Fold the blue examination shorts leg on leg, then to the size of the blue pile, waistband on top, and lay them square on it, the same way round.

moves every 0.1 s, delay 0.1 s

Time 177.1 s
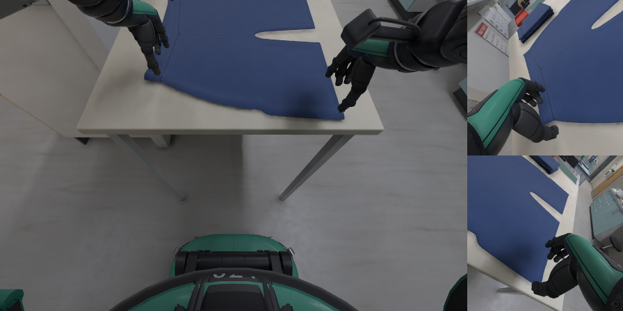C563 R553574323500600500501500600065t515511625i521604625m504580625r488580622l473582609e624526249 L458574347500600499499499400065t515488625i521396625m504420625r488420622l472418609e387537274 E500550

Rt500506500i500493502m500498500r500505500l500505500 Lt501484498i500513503m500505499
Rt501519497i500486503m500494499r500504500 Lt500499500i500507500m499500500r500501500l500501500
Rt499500500i500494500m499500500r500499500l500499500 Li500508499m500499500
Rt500496500i500493499m500502500 Li500505498
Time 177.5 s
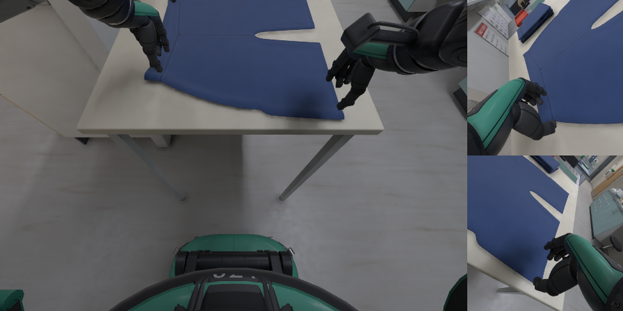C563 R553574322500600500501500600047t516523624i521594627m504576625r488584622l472586609e624527249 L459574347500600500500500400051t516480624i521407627m504423625r488418622l472416609e388538274 E500550

Rt499490501i500495498 Li500509499
Ri500491499 Li500512500
Ri500489500 Lt500486498i500506501m500503500
R500501500t501512498i500495500m500497499 L500501500t500501500i500502500m500499500
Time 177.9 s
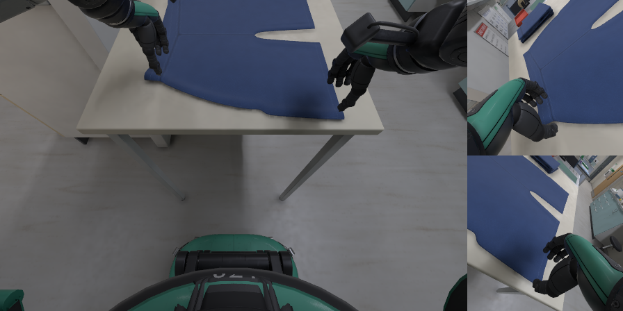C563 R553574322500600500501500600053t515515624i521586625m504579625r488580622l472582610e624527249 L459574347500600500500500400051t515485625i521417625m504421625r488420622l472418609e388538274 E500550

R500504500t502526495i500491500m500493499 L500504500t499500500i500502500m499500500
R500508499t500498500i500497500m500501500 L500507500t500508500m500498500
R500510499m500503501 L500509500t500504500
R500512499 L500511499
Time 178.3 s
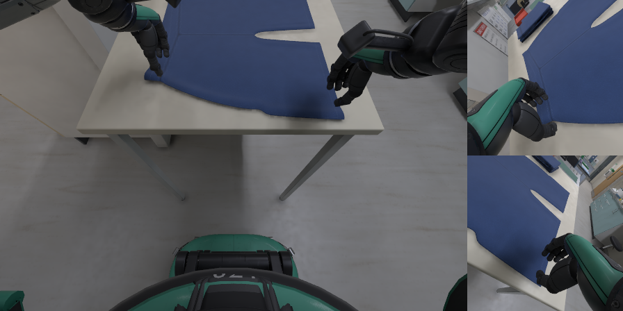C563 R553577322500600500501500600036t516527623i521578625m504576625r488580622l472582610e624527249 L459576347500600500500500400049t515484624i521420625m504421625r488420622l472418609e388538274 E500550

R500513499 L500513499
R500513499 L500514500e499501498
R501513499 L500513500
R500513499 L500512500
